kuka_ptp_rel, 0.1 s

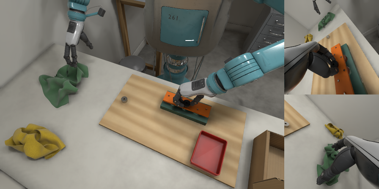R joints 45 94 -33 136 63 -69 61, 419 -373 129, 0 0 -100, 98 -18 0, 96, tips 15 -12 123, 21 106 124, 4 106 125. L joints 107 35 -106 92 117 -47 -37, 516 79 78, 0 1 -100, -13 99 1, 20, tips 14 -30 124, 21 -66 125, 4 -64 124. Torso joints 265. Base. Camera 852 29 592, -53 -19 -83, -27 96 -5

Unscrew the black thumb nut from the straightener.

R: PTP_REL {A1 -0.03, A2 0.05, A3 -0.06, A4 0.01, A5 -0.05, A6 0.09, A7 0.03}
L: PTP_REL {A1 3.82, A2 -0.43, A3 -4.90, A4 3.35, A5 -6.33, A6 4.71, A7 13.30}
L: GRIP(5.6)
